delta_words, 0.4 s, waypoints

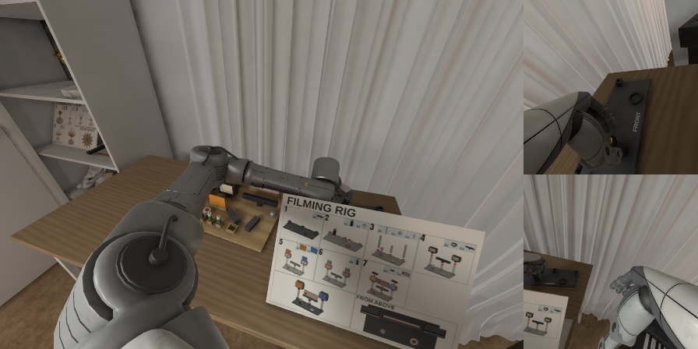R 530 265 206, -27 95 13, 56 4 83, 104, tips 9 -10 133, 25 112 135, 7 113 135, -11 113 131. L 283 524 549, 0 100 -1, -80 -1 -60, 33, tips 14 -24 134, 26 -73 135, 7 -74 135, -11 -43 71. Base. Head 46 33. Camera 586, 0 55 84, 100 0 0

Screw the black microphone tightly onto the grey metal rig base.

R left 1 away 1 L left 12 down 2 away 2 tipaway 0 close 6t501494500i500500500m500501499r500500499 B500500500
